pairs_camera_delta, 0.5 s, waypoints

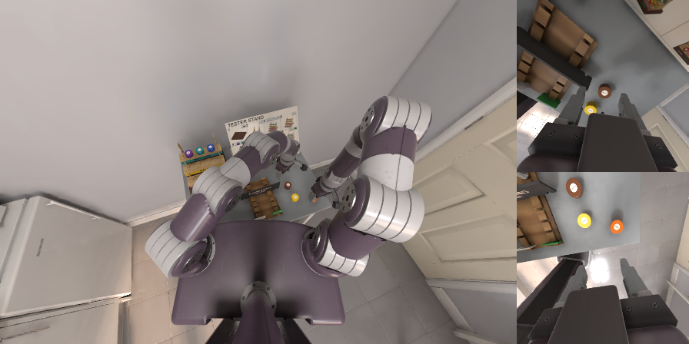R 271 110 779, 0 50 87, 94 -29 17, 62. L 132 6 915, -1 50 86, 68 -63 37, 62. Base. Head 0 60. Camera 921, 0 -50 -87

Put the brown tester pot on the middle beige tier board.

R: position x=+0 y=+0 z=+0 | L: position x=+38 y=+39 z=+48 rotation rx=-0.1 ry=-0.9 rz=-2.4 | base forward=+0 left=+0 turn_left=+0.0
